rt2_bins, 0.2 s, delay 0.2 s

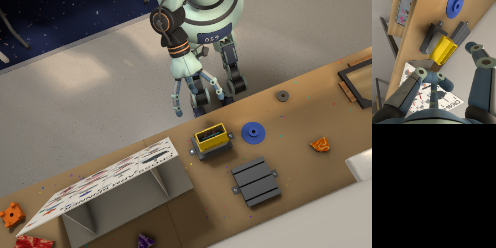R 371 -180 147, 63 5 -78, 77 4 63, 102, tips 0 28 101, 65 38 147, -65 37 147. Base. Camera 763 -260 955, -37 3 -93, 31 95 -10

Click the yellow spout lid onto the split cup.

1 128 128 128 128 128 128 71 128 128 128 128 128 128 128 128 128 128 128 128
